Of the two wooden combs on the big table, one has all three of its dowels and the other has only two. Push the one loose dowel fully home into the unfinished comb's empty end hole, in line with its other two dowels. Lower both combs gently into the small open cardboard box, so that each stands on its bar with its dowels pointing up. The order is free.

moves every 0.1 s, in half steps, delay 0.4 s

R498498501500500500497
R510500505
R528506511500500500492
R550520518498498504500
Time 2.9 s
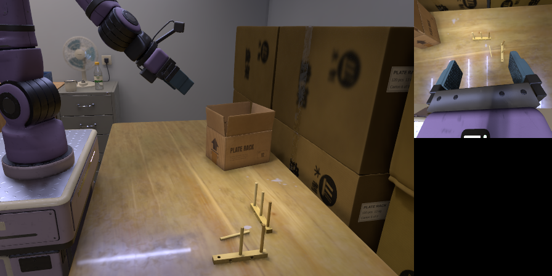C520 R486535444571567520532494406094e376432458

R567538526494494506493
R573554529494490509500
R571564530491488513493
R567568526490488514500
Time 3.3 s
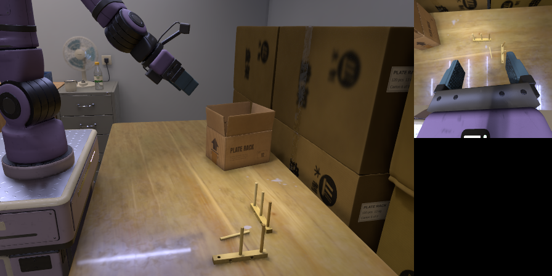C520 R491537446571568520533494406083e379432457

R563572524492486514492
R560576524492484514500
R557576523492484514493
R557578526492484514500
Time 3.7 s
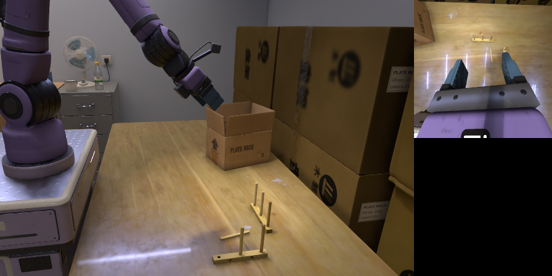C520 R507549452563575521540491409069e402435453

R556578524492486514492
R554580522492484514500
R554582522492484514500
R552582522494484513500
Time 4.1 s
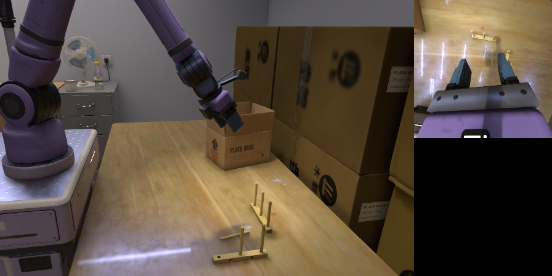C520 R521567457551583523552492415054e426443450

R550582523495484515500
R549582521495484515500
R549584521496484512497
R547582518496488509500
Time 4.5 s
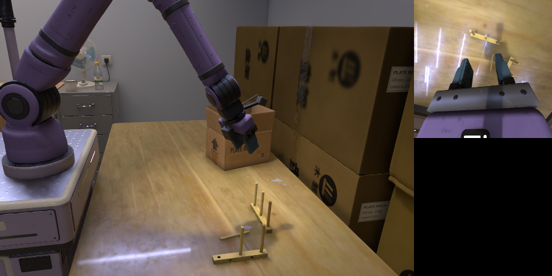C520 R534586462539589524563494423046e448456455

R541576516499492506500
R529560512499496503500
R516542506500498500500
R508522505
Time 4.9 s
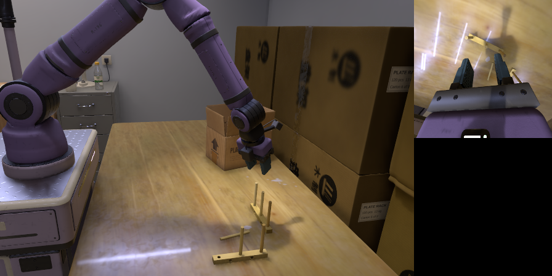C520 R545605466526593525572499431043e466473463

hold
R498500501
R497498499
hold
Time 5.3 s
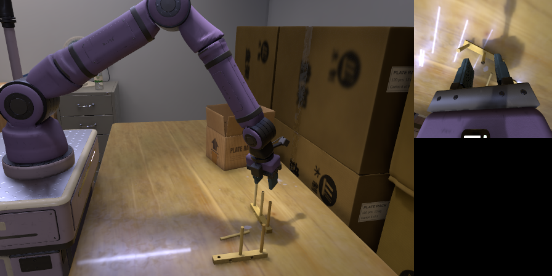C520 R551617468523594526574500433043e476487466

hold
hold
R496496500
R496494500
hold
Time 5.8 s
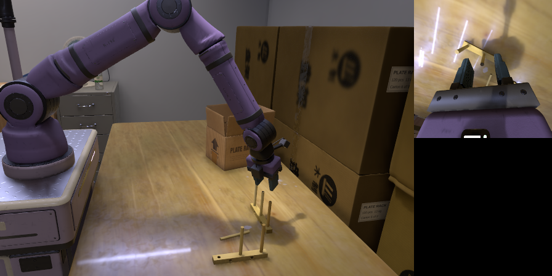C520 R551618468523594526574500433043e477488465

hold
R498500501500500500496
R494512502
R490528504500500500494
R490540504
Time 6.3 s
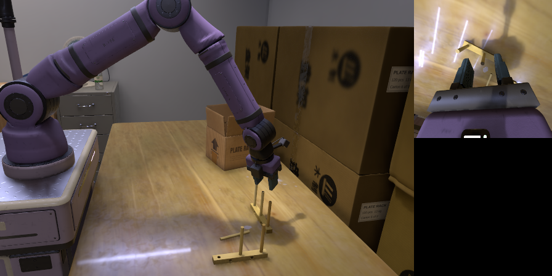C520 R551617468523594526574500433043e476487465

R494542502500500500497
R496534500
R496524500
R497510499
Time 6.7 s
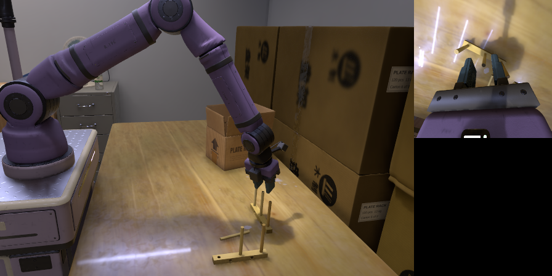C520 R550622469523594526574500433033e478489465

R498502501
hold
R498498501500500500470
hold
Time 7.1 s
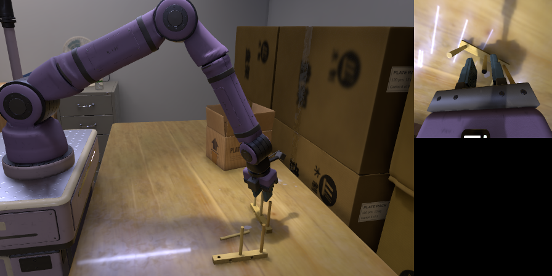C520 R549629469523594526574500433030e481494462

hold
hold
hold
hold
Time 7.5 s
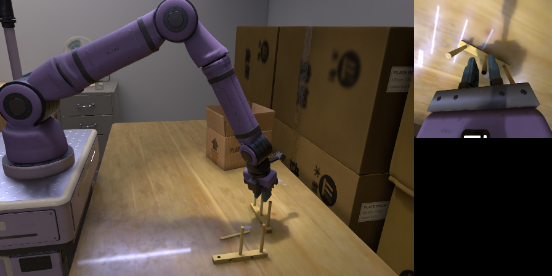C520 R549629469523594526574500433011e481495462

R498474501
R498450504
R496424512
R494408525
R493404545500498500500
R493410559
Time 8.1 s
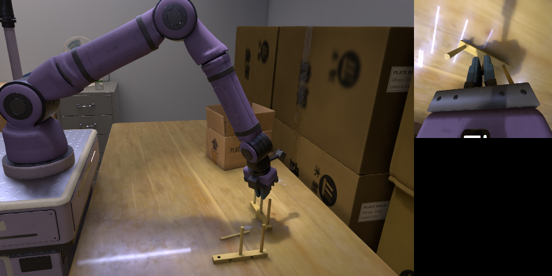C520 R549626469523594526574500433008e480493463

R492416566499496498500
R491418572500494500500
R491422575500494500500
R492426576500494500500
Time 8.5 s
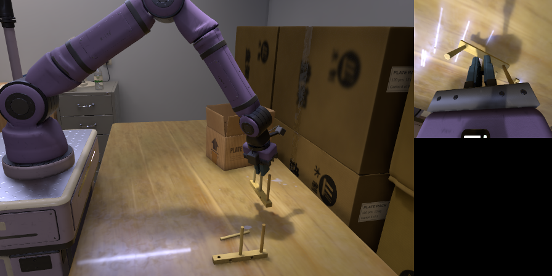C520 R548607476523594526575500434008e472481470

R490428582500494500500
R490430585500494500500
R490434585500492500500
R489438587500492500500
